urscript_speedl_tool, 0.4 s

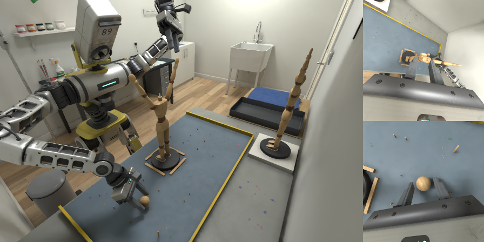R -149 597 380, 49 87 -5, -10 0 -100, 50. L -31 143 744, 17 77 -62, -51 -47 -72, 29. Base. Camera 643, -1 55 83, 100 2 0

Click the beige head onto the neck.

speedl(in_tool([0.001, 0.002, 0.015, 0.00, 0.00, 0.00]), a=5) # right
rq_move(139) # right
speedl(in_tool([0.000, 0.000, 0.000, 0.00, 0.00, 0.00]), a=5) # left
rq_move(188) # left
set_base([0.000, 0.000, 0.000])
